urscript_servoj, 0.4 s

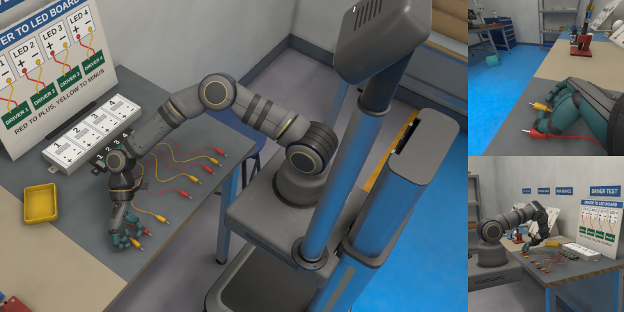R joints -5 69 41 79 12 52 -49, 330 359 8, -67 -3 -74, 9 99 -12, 12, tips 14 22 90, 14 57 91, 5 37 62. Torso joints 540. Base. Camera -154 730 1117, 32 -54 -78, -81 -58 7
servoj([-0.0908, 1.2125, 0.7191, 1.3796, 0.2021, 0.9003, -0.8624])
rq_move(217)
set_thumb([0.014, 0.022, 0.090])
set_index([0.014, 0.057, 0.091])
set_middle([0.005, 0.037, 0.062])
set_torso([0.540])
set_base([0.000, 0.000, 0.0000])

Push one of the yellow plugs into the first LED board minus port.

servoj([-0.0947, 1.2349, 0.7135, 1.3852, 0.2011, 0.8727, -0.8721])
rq_move(216)
set_thumb([0.014, 0.021, 0.090])
set_middle([0.005, 0.037, 0.063])
set_base([0.000, 0.000, 0.0002])
